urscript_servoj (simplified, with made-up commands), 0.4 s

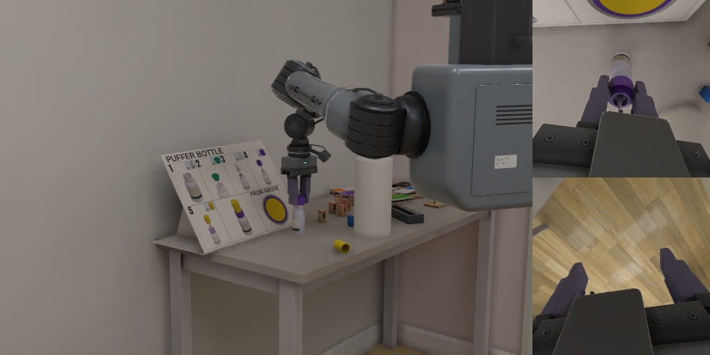R joints -24 145 22 83 -83 50 109, 483 -437 360, 0 0 -100, 0 -100 0, 94. L joints 104 8 -122 54 -73 29 154, 638 149 101, 0 0 -100, 32 -95 0, 32. Torso joints 468. Base. Camera -1174 918 510, 92 -34 -17, -35 -94 0
right: servoj([-0.4175, 2.5367, 0.3925, 1.4421, -1.4488, 0.8759, 1.9070])
right: rq_move(0)
left: servoj([1.8165, 0.1453, -2.1363, 0.9372, -1.2785, 0.5029, 2.6895])
left: rq_move(169)
set_torso([0.468])
set_base([0.000, 0.000, 0.0000])

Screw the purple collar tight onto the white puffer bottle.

right: servoj([-0.4174, 2.5382, 0.3922, 1.4405, -1.4498, 0.8777, 1.9056])
left: servoj([1.8144, 0.0917, -2.1733, 0.8780, -1.3105, 0.5269, 2.6679])
left: rq_move(180)
set_base([0.000, 0.000, -0.0001])
